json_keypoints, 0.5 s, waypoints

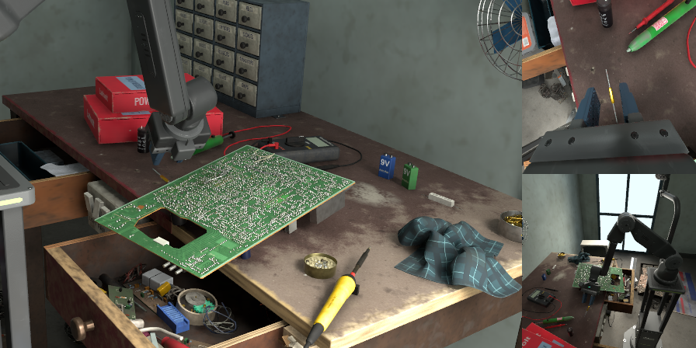R 428 178 57, 11 67 -73, 99 -16 0, 34. Camera -175 -881 489, 57 74 -36, 80 -59 6
{"arm": {"points": [415.3, 97.4, 145.4, 402.0, 182.2, 57.3, 454.8, 173.7, 57.4]}}

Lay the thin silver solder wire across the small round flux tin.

{"arm": {"points": [419.1, 108.3, 119.1, 406.5, 193.2, 31.0, 459.3, 184.2, 31.1]}}
